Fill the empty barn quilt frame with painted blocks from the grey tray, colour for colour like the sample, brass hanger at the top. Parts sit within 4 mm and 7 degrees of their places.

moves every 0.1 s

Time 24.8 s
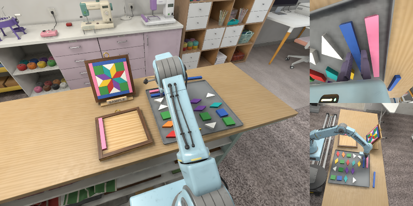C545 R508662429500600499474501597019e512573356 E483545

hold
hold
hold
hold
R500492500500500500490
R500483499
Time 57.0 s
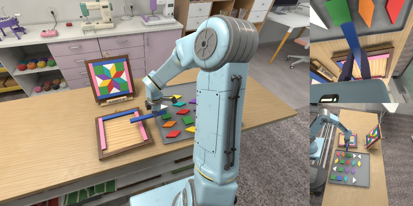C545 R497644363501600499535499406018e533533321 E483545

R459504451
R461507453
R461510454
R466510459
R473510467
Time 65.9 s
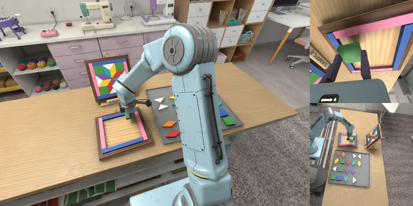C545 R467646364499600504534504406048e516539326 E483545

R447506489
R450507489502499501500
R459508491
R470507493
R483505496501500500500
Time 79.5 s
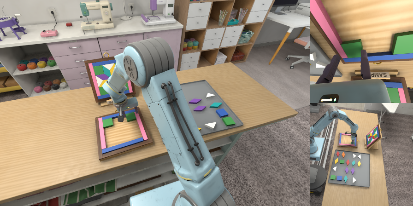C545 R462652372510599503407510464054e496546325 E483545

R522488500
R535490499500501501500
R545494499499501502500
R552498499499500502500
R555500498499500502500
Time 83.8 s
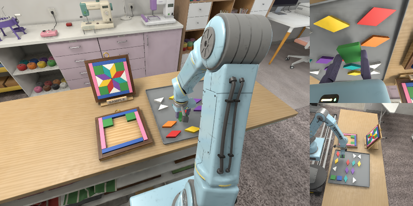C545 R526647366502600500406502466048e536531317 E483545

R446495480501500498500
R443498478501500498500
R441500478500499498500
R443502479500499498500
R442505479501500498500
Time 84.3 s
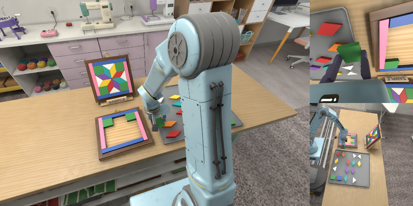C545 R495647354507600501406507465048e520530311 E483545

R444506478501500498500
R448507480500500498500
R458507484500500498500
R468507488
R482505493
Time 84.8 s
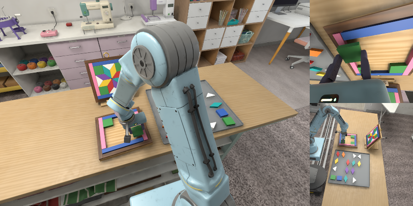C545 R472650345510599502407510466048e504533310 E483545

R492504498500500500500
hold
hold
hold
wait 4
R500500499
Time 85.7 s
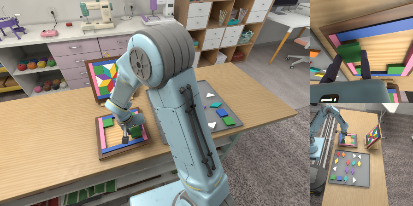C545 R471651344510599502407510465048e502534310 E483545

hold
R500500500
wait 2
R500503499
R500506499
R500507500500499501500
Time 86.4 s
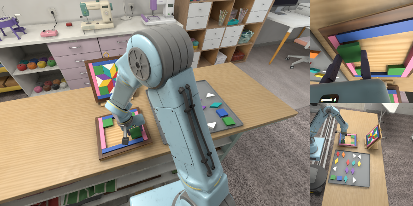C545 R471652344510599502407510466048e502535311 E483545

R500508500
R501508499
R501507499
R501505499
R501503499
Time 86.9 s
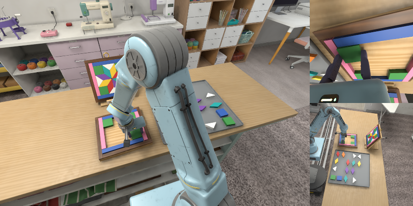C545 R472656344509600502407509465048e500536313 E483545

hold
hold
hold
R500500500500500500510
R500500500500500500506
hold
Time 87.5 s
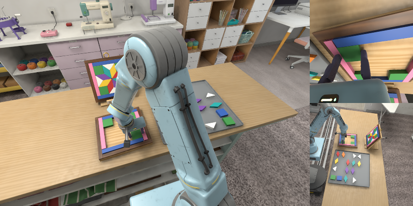C545 R472657344509600502407509465054e500536313 E483545

hold
hold
hold
R500495499
R500488499
R503484501
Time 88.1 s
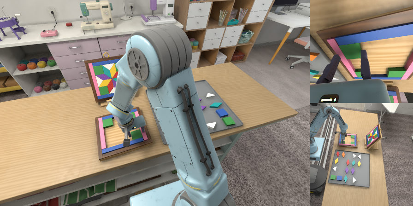C545 R472653343509600502407509465054e502535311 E483545

R510484502500501500500
R523487505
R537489508500501501500
R549493511500502501500
R558496512499502501500
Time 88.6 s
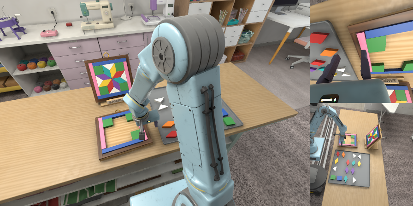C545 R490647347508600502406508467054e513530308 E483545

R560499513499502501500
R560500513500502501500
R559500512500502501500
R560500512500503501500
R560500513500503501500
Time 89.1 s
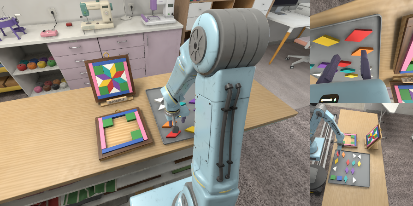C545 R523647355505600501404505471054e529528309 E483545

R559500513
R560500513499502501500e532503507
R560500512499502501500e533504507
R561500512500502501500
R559501513500502501500
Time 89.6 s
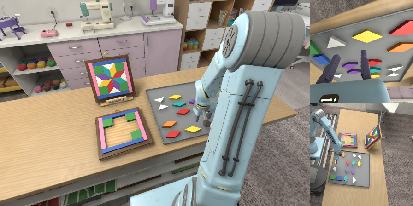C545 R555647362502600500403502474054e546530313 E483545

R559504513500503501500
R560507513500503501500
R557509512500502501500
R555511512500502501500
R545513509
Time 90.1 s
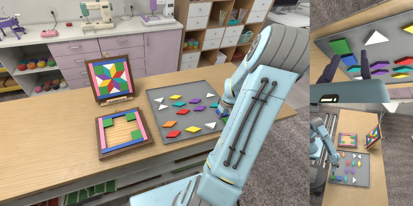C545 R586652369500600499402500479054e564537320 E483545

R532512506500501500500
R519509504
R508506502
R502503501
hold
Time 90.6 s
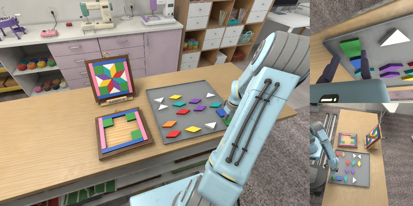C545 R593656371500600499402500479054e570542323 E483545

hold
hold
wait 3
R500505500
R500510499
R500511499
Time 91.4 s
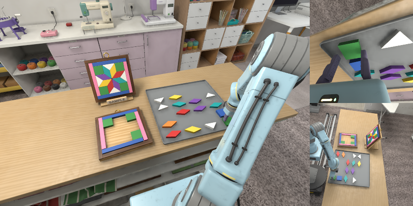C545 R593659370500600499402500479054e571543324 E483545

R500509500
R500507500
R500504500
hold
hold
R500500500500500501488
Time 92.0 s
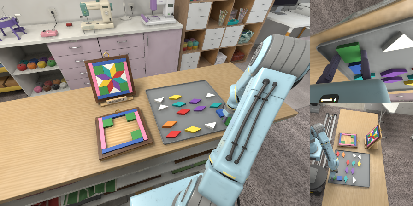C545 R593661370500600499402500479054e572544326 E483545

hold
hold
hold
hold
hold
R500492500500500500490
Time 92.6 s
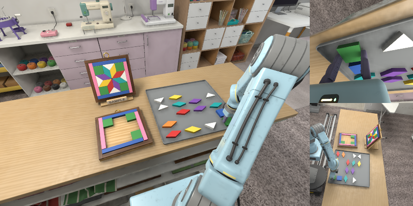C545 R593661370499600499402499479048e572544326 E483545

R499483500500501500500
R495474499
R490470498500502499500
R477472495500506499500
R463478493500510500500
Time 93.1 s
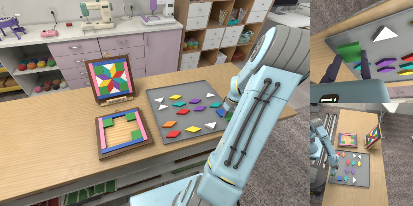C545 R588648369500600500401500484048e564537318 E483545

R451486492500514500500
R445494490500515499500
R441498490500516499500
R441500489500516500500
R440500489500516500500
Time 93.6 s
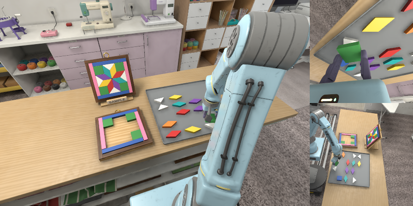C545 R559644364502600500401502513048e546529312 E483545

R441500490499516499500
R441500490499517499500
R441501489500517500500
R441500488500516500500
R441500489499516499500
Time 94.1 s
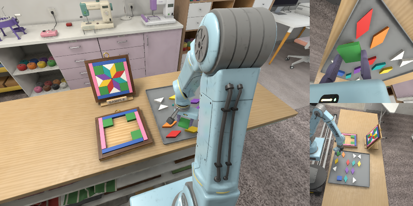C545 R527644357503600499410504543048e530527308 E483545

R440500490499516499500
R440500489499516500500
R441500489499517500500
R441500490499517500500
R440500489499516500500
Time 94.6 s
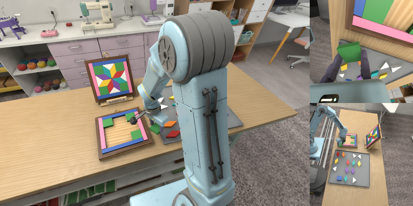C545 R494644351505600496427506568048e514529306 E483545

R440500488499516500500
R441503489499516500500
R441506490499516500500
R443508490499516500500e469514504
R446510490499515500500
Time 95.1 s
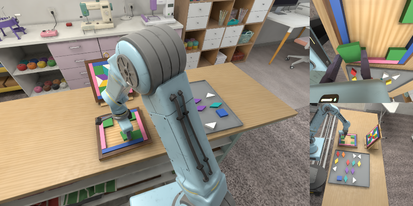C545 R462646344505600493451508587048e497535306 E483545

R456511493499512500500
R467510494499509500500
R481507497500505501500
R492505499500502501500
R498503500
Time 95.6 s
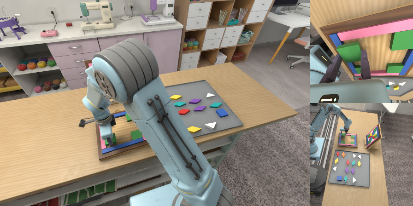C545 R447651341504600492464509593048e486540307 E483545

hold
hold
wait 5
R500503501500501500500
R500505501
R500507501
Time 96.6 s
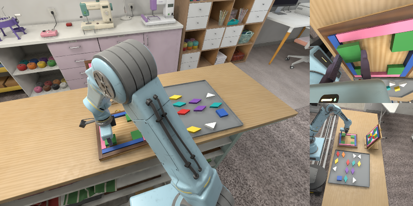C545 R447653342503600491465509593048e486541307 E483545

R500508500
R500509499
R500508498
R499505499
R499503499
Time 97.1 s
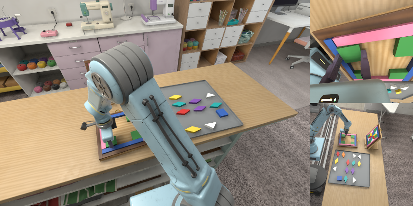C545 R447656341503600491465509593048e484543309 E483545

hold
hold
hold
R500500500501500499510
R500500500501500499506
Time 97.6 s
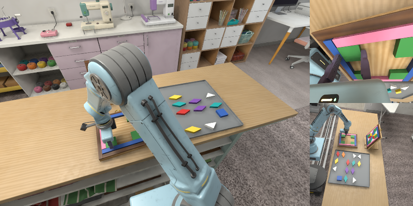C545 R447657341504600492465509593056e483543308 E483545

R500500500500500500500
hold
hold
hold
R500494501
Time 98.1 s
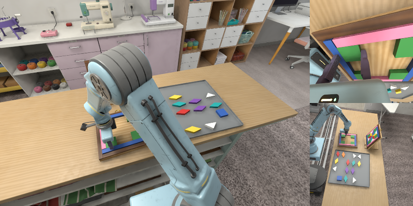C545 R447657341504600492465509593054e483543308 E483545

R501488502500500500486
R503486503
R507487507
R517488517501499500500
R528490527501499501500
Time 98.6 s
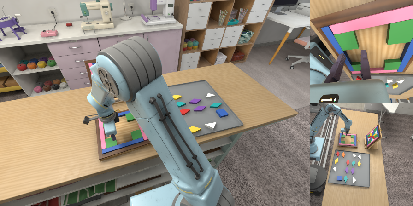C545 R452650347504600493464508593040e488540308 E483545

R537494536501498501500
R541498540501498501500
R543499542502498501500
R545500543502497501500
R545500543502497500500
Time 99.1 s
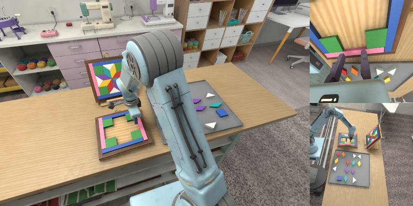C545 R475648369502600495460505591040e499539318 E483545

R544501543502498500500
R543503542501498501500
R544506542501498501500e525511527
R543509542502498501500
R541510539502498501500
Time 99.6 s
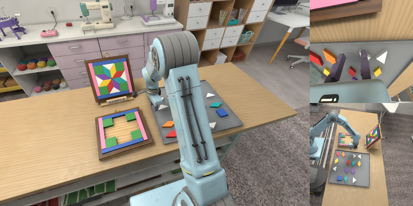C545 R498651393500600498456502590040e512545332 E483545

R533511532
R524510523501499500500
R514508514
R506505506
hold
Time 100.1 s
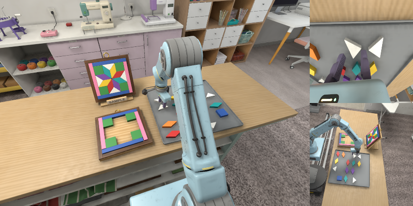C545 R507656402500600499455501589040e517550340 E483545

R500501500
hold
R500500500
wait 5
R501505500
R501510501
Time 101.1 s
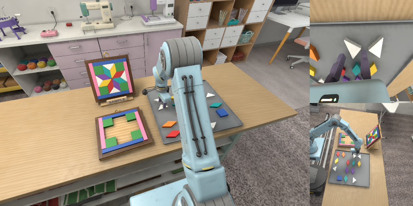C545 R508656402500600499455501589040e517551341 E483545

R501512501
R500510501
R500507500
R500504500
hold
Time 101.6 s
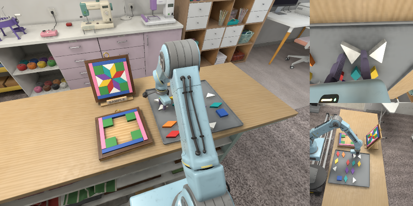C545 R508661402500600499455501589040e517553343 E483545

hold
R500500500500500500487
hold
hold
hold
